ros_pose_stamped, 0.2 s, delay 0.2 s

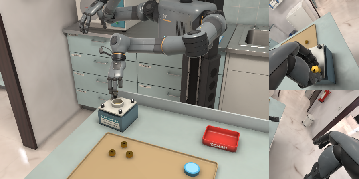R 478 -225 1187, 1 0 -100, 100 0 1, 96, tips 17 -13 122, 29 106 123, 6 107 125, -18 107 121. L 575 66 981, 0 -2 -100, -71 -71 1, 18, tips 18 -30 123, 25 -64 124, 6 -65 125, -13 -42 57. Base. Camera 1142 962 1570, -53 -70 -49, -78 62 -3
right_pose: {position: {x: 0.4781, y: -0.2248, z: 1.1866}, orientation: {x: 0.707, y: 0.707, z: 0.001, w: 0.003}}
right_gripper: {position: 0.0960}
right_thumb: {thumb_x: 0.0169, thumb_y: -0.0126, thumb_z: 0.1220}
right_index: {index_x: 0.0291, index_y: 0.1060, index_z: 0.1235}
right_middle: {middle_x: 0.0056, middle_y: 0.1069, middle_z: 0.1246}
right_ring: {ring_x: -0.0180, ring_y: 0.1068, ring_z: 0.1211}
left_pose: {position: {x: 0.5745, y: 0.0655, z: 0.9805}, orientation: {x: 0.924, y: -0.382, z: 0.001, w: 0.008}}
left_gripper: {position: 0.0176}
left_thumb: {thumb_x: 0.0178, thumb_y: -0.0305, thumb_z: 0.1228}
left_index: {index_x: 0.0251, index_y: -0.0642, index_z: 0.1240}
left_middle: {middle_x: 0.0056, middle_y: -0.0650, middle_z: 0.1250}
left_ring: {ring_x: -0.0135, ring_y: -0.0419, ring_z: 0.0568}
base: {forward: 0.0000, left: 0.0000, turn_left: 0.000}

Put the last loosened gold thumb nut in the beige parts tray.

right_pose: {position: {x: 0.4771, y: -0.2247, z: 1.1873}, orientation: {x: 0.707, y: 0.707, z: 0.002, w: 0.003}}
right_thumb: {thumb_x: 0.0168, thumb_y: -0.0126, thumb_z: 0.1220}
left_pose: {position: {x: 0.5734, y: 0.0652, z: 0.9831}, orientation: {x: 0.982, y: -0.190, z: -0.004, w: 0.003}}
left_gripper: {position: 0.0031}
left_thumb: {thumb_x: 0.0182, thumb_y: -0.0412, thumb_z: 0.1199}
left_index: {index_x: 0.0241, index_y: -0.0582, index_z: 0.1223}
left_middle: {middle_x: 0.0056, middle_y: -0.0560, middle_z: 0.1217}
left_ring: {ring_x: -0.0134, ring_y: -0.0421, ring_z: 0.0563}
base: {forward: 0.0000, left: 0.0000, turn_left: -0.001}
